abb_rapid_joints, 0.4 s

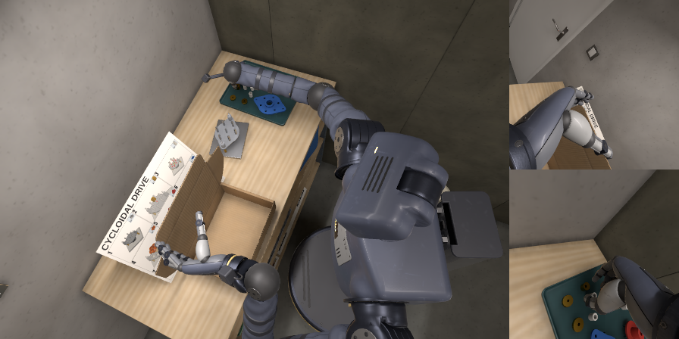R joints 13 53 5 75 15 -80 64, 465 -692 76, 0 -3 -100, 19 -98 3, 16, tips 15 26 124, 14 71 124, 6 43 74, -10 40 66, -21 39 60. L joints 46 11 -35 140 8 -96 132, 491 7 448, 54 -84 -5, -80 -53 27, 96, tips 15 12 123, 21 -106 124, 4 -106 125, -13 -107 122, -28 -104 102. Torso joints 745. Base. Camera 232 179 1198, 11 -39 -91, -99 -3 -11
T_ROB_R: MoveAbsJ [13.5,53.1,5.0,74.8,14.8,-80.3,64.2], vmax, fine, tool0;
T_ROB_R: g_MoveTo 16.0;
T_ROB_R: Set_thumb [15.4,26.0,124.1];
T_ROB_R: Set_index [14.2,71.0,124.4];
T_ROB_R: Set_middle [6.3,43.1,73.8];
T_ROB_R: Set_ring [-9.6,40.0,65.8];
T_ROB_R: Set_little [-21.4,38.9,59.7];
T_ROB_L: MoveAbsJ [46.0,11.4,-35.0,139.8,7.7,-95.7,132.4], vmax, fine, tool0;
T_ROB_L: g_MoveTo 96.0;
T_ROB_L: Set_thumb [15.1,12.0,123.1];
T_ROB_L: Set_index [21.1,-105.7,124.2];
T_ROB_L: Set_middle [4.0,-106.2,125.3];
T_ROB_L: Set_ring [-12.6,-106.9,121.5];
T_ROB_L: Set_little [-28.2,-104.4,102.2];
Set_torso [744.9];
Set_base [0.0,0.0,0.0];

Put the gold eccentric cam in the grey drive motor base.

T_ROB_R: MoveAbsJ [23.0,49.6,1.5,64.7,6.1,-85.9,74.3], vmax, fine, tool0;
T_ROB_R: g_MoveTo 16.4;
T_ROB_R: Set_thumb [15.3,26.0,124.1];
T_ROB_R: Set_index [10.3,69.8,123.7];
T_ROB_R: Set_middle [6.6,43.8,74.0];
T_ROB_R: Set_ring [-9.6,40.0,65.4];
T_ROB_R: Set_little [-21.2,38.9,59.7];
